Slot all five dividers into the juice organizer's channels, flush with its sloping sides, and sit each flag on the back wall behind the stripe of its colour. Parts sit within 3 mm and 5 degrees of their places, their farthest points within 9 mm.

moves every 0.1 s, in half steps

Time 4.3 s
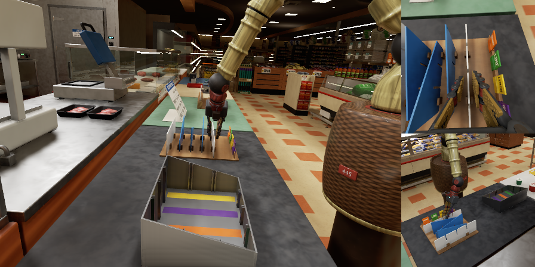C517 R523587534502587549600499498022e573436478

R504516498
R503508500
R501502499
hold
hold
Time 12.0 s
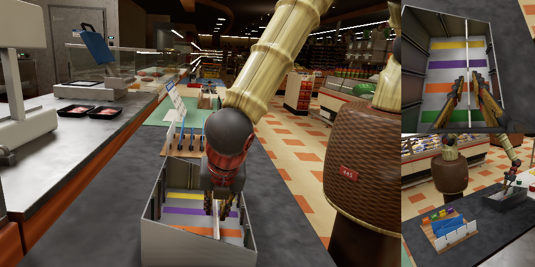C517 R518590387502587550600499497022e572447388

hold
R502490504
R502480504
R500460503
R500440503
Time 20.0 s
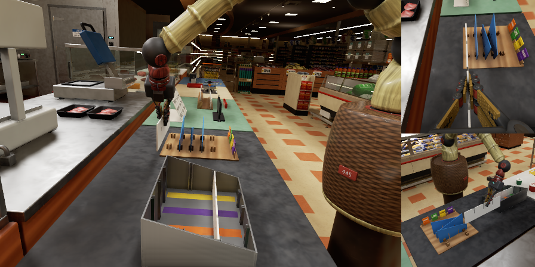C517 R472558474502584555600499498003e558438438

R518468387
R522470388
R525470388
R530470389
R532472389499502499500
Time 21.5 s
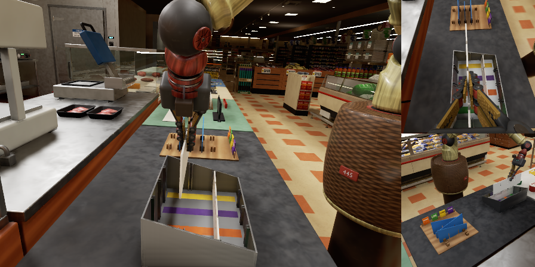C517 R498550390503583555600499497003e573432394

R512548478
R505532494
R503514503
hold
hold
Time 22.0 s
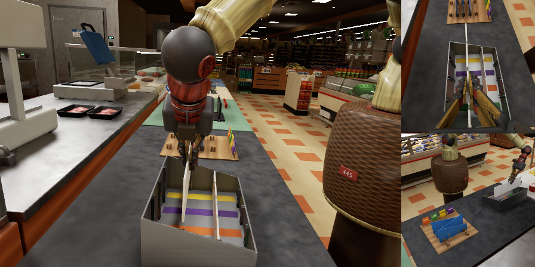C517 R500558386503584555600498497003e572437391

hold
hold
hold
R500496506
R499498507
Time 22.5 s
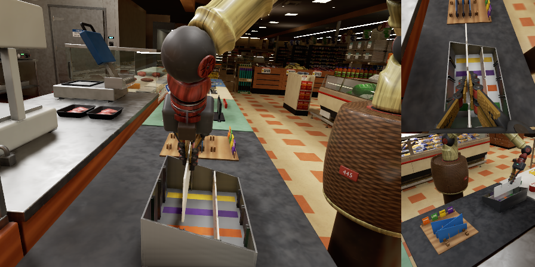C517 R500558386503584555600498497003e572437391

R499498507
hold
hold
hold
R501504501501502501500
R501512501
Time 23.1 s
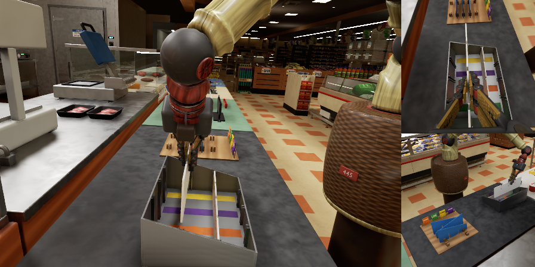C517 R500559387503583555600499496003e572438391

R501516501
R501514501
R503516503
R503520503
R502528504
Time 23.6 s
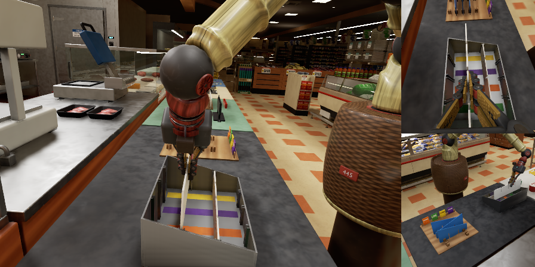C517 R500565386503583555600499496003e570442391

R502536504
R502544504
R501548501
R501548501
R503546503
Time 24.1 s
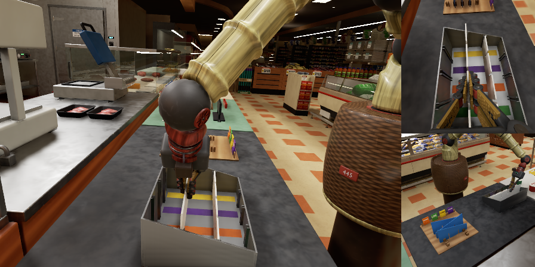C517 R499578386503583556600499496003e568451389

R502538504
R502528504
R501518501
R501512501
hold
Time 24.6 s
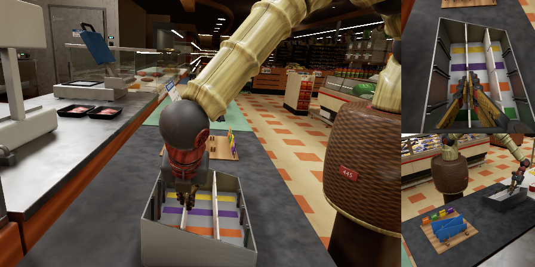C517 R499585386503583556600499496003e566457388

hold
R502496504
hold
R502496504500500500516
hold
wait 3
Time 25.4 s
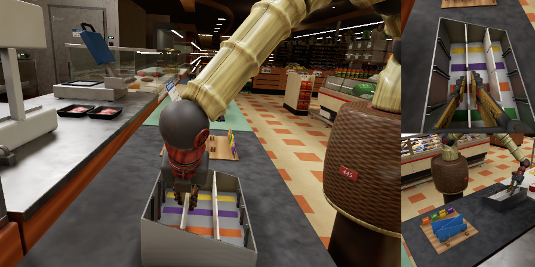C517 R499585387503583556600499496019e566457388

hold
R501496501
R501486501
R502470504
R502448510
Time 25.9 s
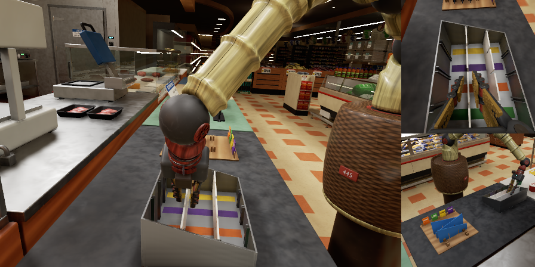C517 R499581387503583556600499497022e567455388

R504434520
R506438554
R509452589
R510468611499500499500
R509478616
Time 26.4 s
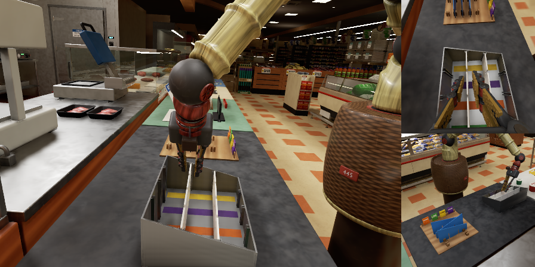C517 R501569406503584555600499497022e569439399

R507484614
R510488611500500500500
R512488613
R512490616
R510492614500500500500
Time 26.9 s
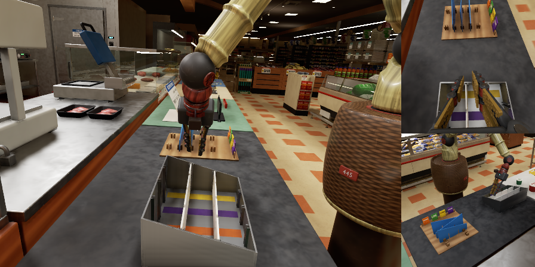C517 R503567436502584554600499497022e569430415

R510494614
R510492614
R512492613500500500500
R510494611
R512494613
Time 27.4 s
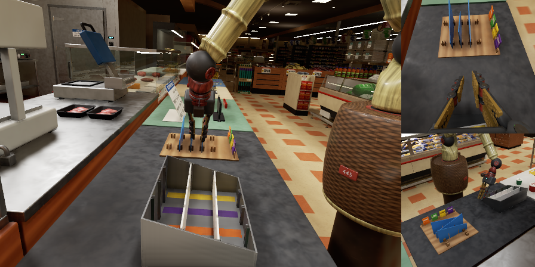C517 R505567466503585553600498497022e570426433

R510492611
R510490611
R512492610500498500500
R513494611
R513494611
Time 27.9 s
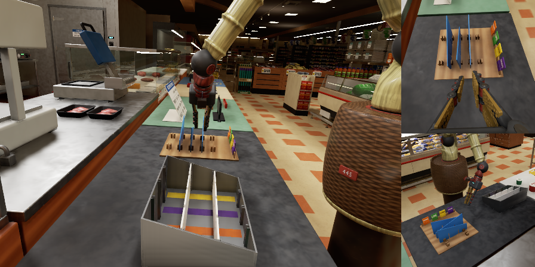C517 R507566496503585552600498498022e571424450

R512494610
R512496610
R510498611499500501500
R510502611
R510504609
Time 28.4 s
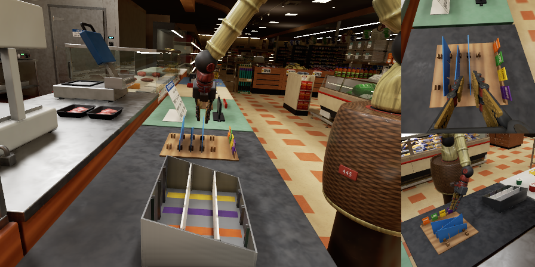C517 R509567526502586551600499498022e573426468

R512514591
R508516575
R507520546
R504516522
R504510504
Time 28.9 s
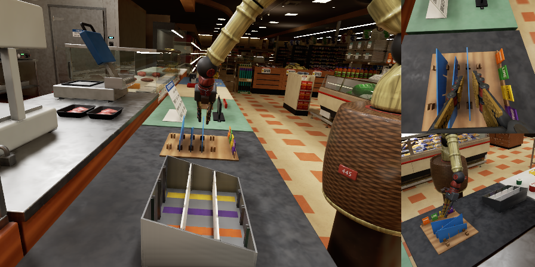C517 R511572541502586551600498498022e573432478

hold
hold
hold
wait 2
R503496497
R504494496
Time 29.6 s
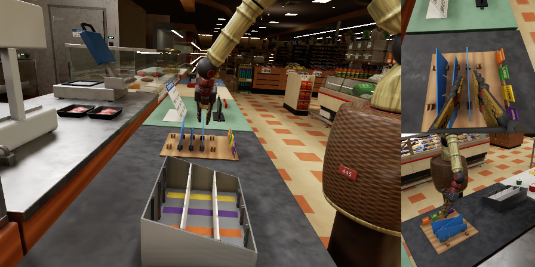C517 R510572541502586551600499498022e572432478

R504494496
hold
hold
hold
R503506500
R503520500
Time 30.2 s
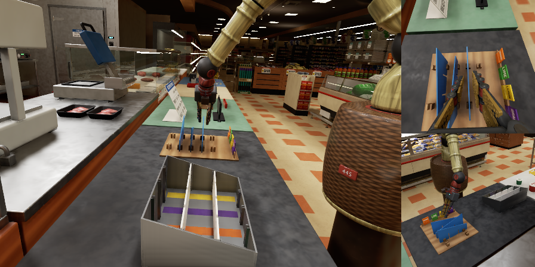C517 R510573540502586551600499498022e572433478

R504538498
R501546499
R503544497
R503532497500500500478
R504520498
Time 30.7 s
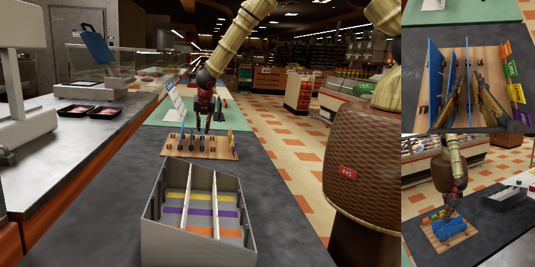C517 R510584540503586551600498498022e569441479

R504510498
R504502498
hold
hold
hold
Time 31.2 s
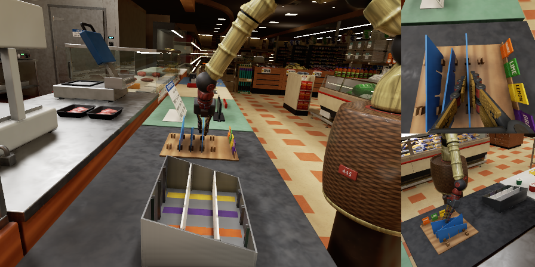C517 R511586540503586551600498498007e568442479

R503496500
hold
hold
R503484500
R503468500
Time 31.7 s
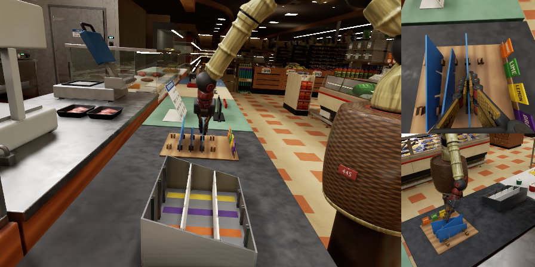C517 R511585540503586551600498498003e569442479

R503444497
R504426490500498500500
R503412467501496501500
R503410443500494500500
R503422419500490500500
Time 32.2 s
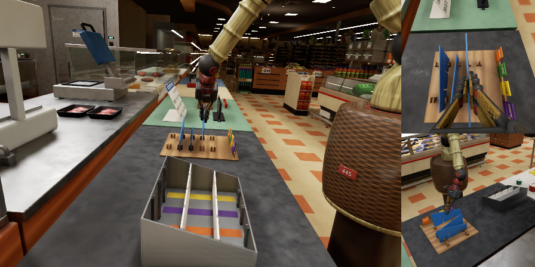C517 R511567534500586552600500501003e575427473

R501438404499488499500
R500454395499486499500
R500462392500484500500
R501472388500482500500
R501478385499480499500
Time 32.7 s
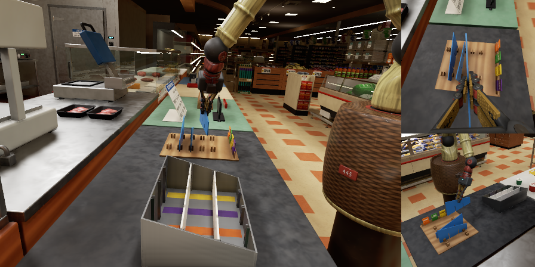C517 R510555507493585552599500515003e581414458

R501482385499480499500
R501484385499478499500
R501488385499476499500
R501490385500474500500
R502490384500474500500
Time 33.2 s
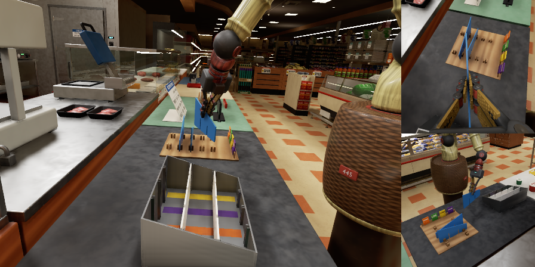C517 R510551478483585549594499535003e586408442

R499488384497472500500
R502490384497470500500
R499490384497468500500
R501490385500468500500
R499488384500468500500
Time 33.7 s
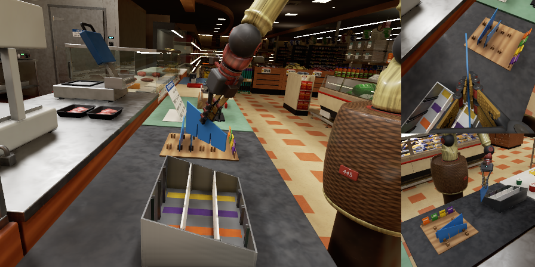C517 R510549447470585543581499559003e592405429

R501490385499466499500
R501488385499462499500
R500488387497462500500
R500490387499462501500
R501492391499462501500
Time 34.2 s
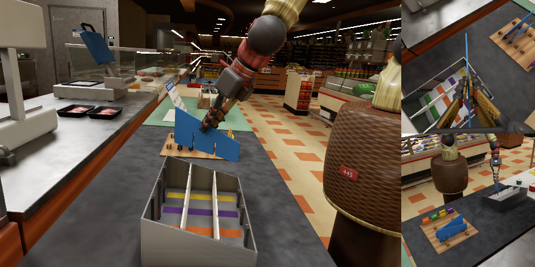C517 R510547417458586531557499582003e597403418

R501494394499460499500
R500496398499460499500
R498498401497460500500
R499504405499460501500
R501508409500462500500
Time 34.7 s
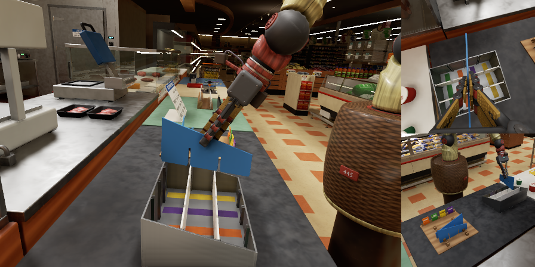C517 R509547389450586514525499597003e600403410

R501516421499466499500
R499522435497472500500e480522474
R499526462497480500500e478524480
R501522484e481522485
R503514500
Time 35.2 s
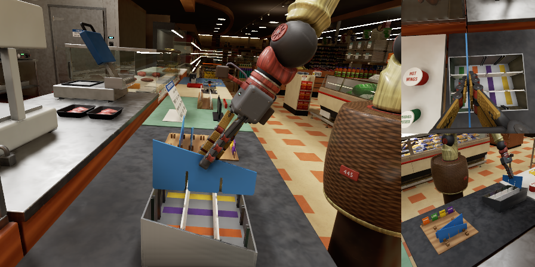C517 R509553374449586503504499600003e597407404

R503502503
R502494504500498500500
hold
R500498503
R500500503
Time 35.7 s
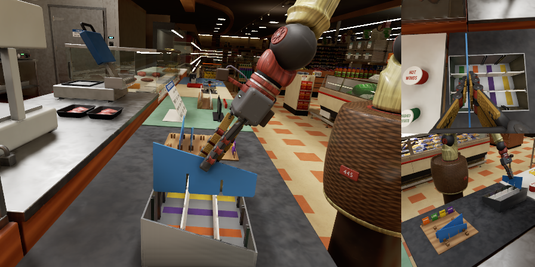C517 R509554374449586502503499600003e597408404

R499506504500500503500
R499512504
R499514504
R502516504
R502520504
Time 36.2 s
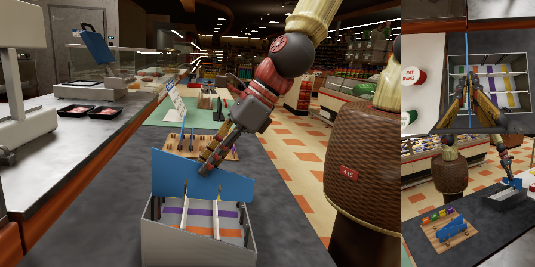C517 R509558374448586502503499600003e596411404

R503520503
R503526503
R500536503
R500546503
R502548504
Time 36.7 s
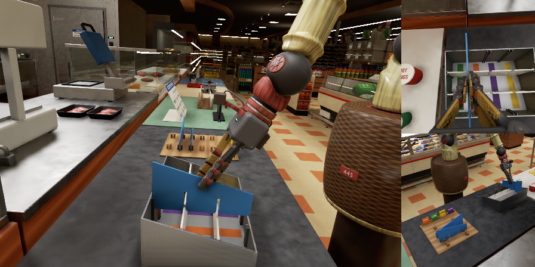C517 R509567374449586502503499600003e593419402

R502550504
R500548503
R500548503
R500546503
R500538503
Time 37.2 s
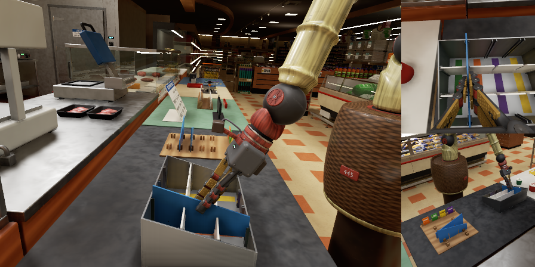C517 R509581374448585502503499600003e591431400

R502528504
R502518504500500500500
R501510501
R501504501
R503502503
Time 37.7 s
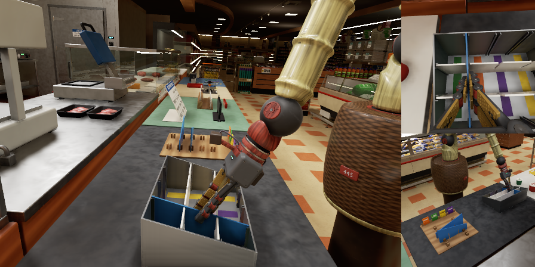C517 R508586374449586503503499600003e589435400

hold
hold
R503500503500500500516
hold
hold
hold
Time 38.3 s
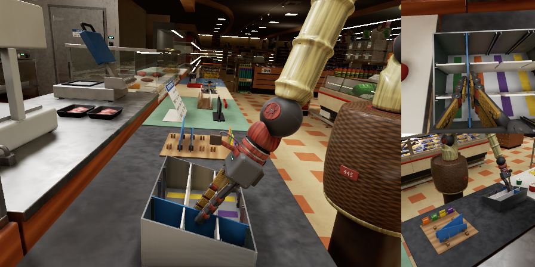C517 R508586374449586503503499600010e589435399

hold
hold
hold
hold
R502490504
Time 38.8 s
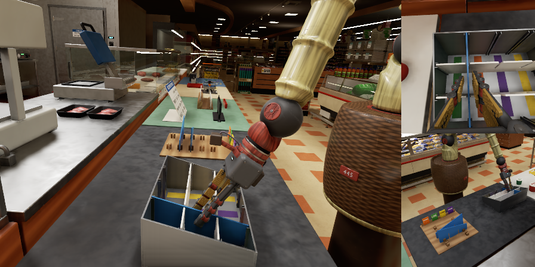C517 R509586374449586503503499600022e589435400

R502480504
R502460507
R501440514500502500500
R498436538500510500500
R496450577500520500500
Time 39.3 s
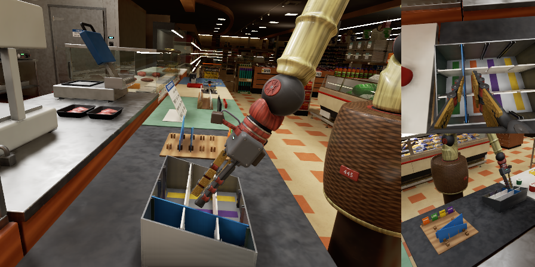C517 R508575379449586505508499600022e591426402

R494466605500528503500
R493476615500530503500
R495482616501530501500
R492484617502532504500
R495486616502532504500
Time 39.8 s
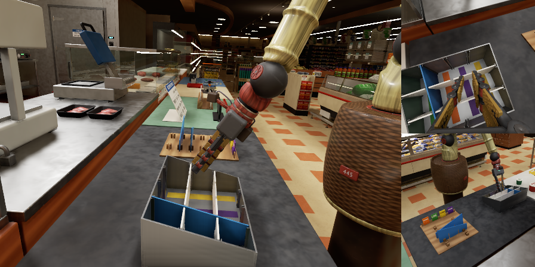C517 R506569409450584519535500594022e591421414

R495488616503532503500
R495488616503532503500
R492490617503530503500
R494490618503530503500
R495490616501532501500
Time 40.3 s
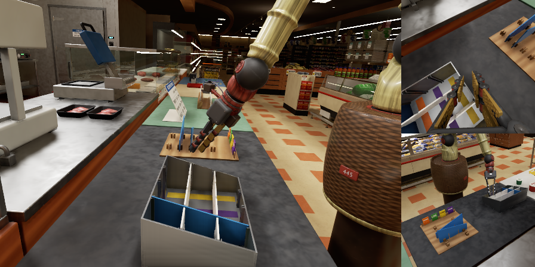C517 R504567440456583533559499581022e589419426

R495490616500532500500
R493490615501532499500
R495490614500530497500
R495490614497530497500
R496488615497532497500
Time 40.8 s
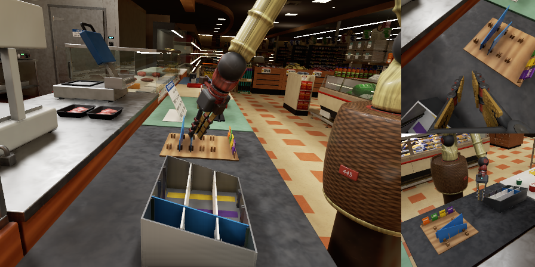C517 R502565470468585542579499561022e583418440

R496488615496532496500
R496488612496530496500
R496488612493530496500
R496488612493530496500
R496490612491532498500
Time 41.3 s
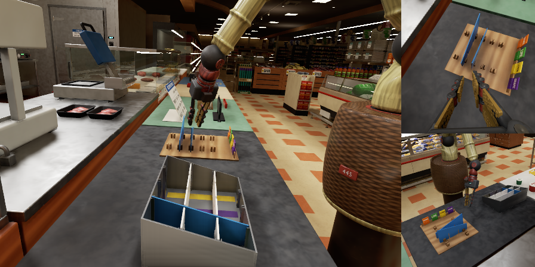C517 R500564501485589542593499536022e576419456

R498492613491532498500
R498494613491530498500
R496500612491530498500
R497506611490530499500
R498512601493528499500
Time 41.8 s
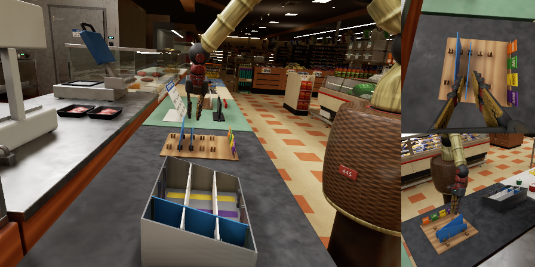C517 R499565530498594535600499508022e572427475

R500520584494522500500
R500526557499516501500
R502526528501508501500
R502516510501504501500
R503504500
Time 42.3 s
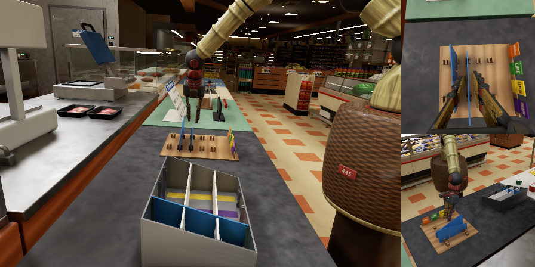C517 R498572541502594533600499498022e569436483

hold
hold
hold
R501508499
R501520499
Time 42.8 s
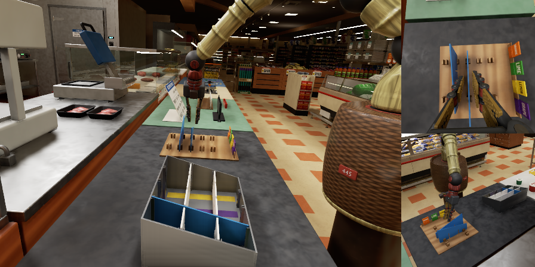C517 R498573541502594534600499498022e569437484

R503536497
R501544499501498501500
R504544498
R504532498501500501478
R504520498
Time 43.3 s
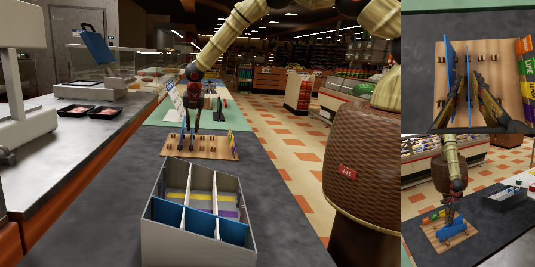C517 R498584541502594534600499498022e566445485

R503510497
hold
hold
R503496500
hold
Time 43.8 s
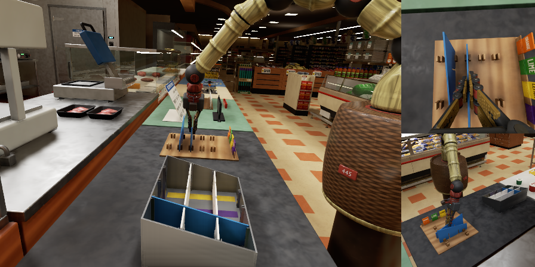C517 R498585541501594534600499498003e566446485

hold
hold
R503484500
R503470497
R504450487500502500500
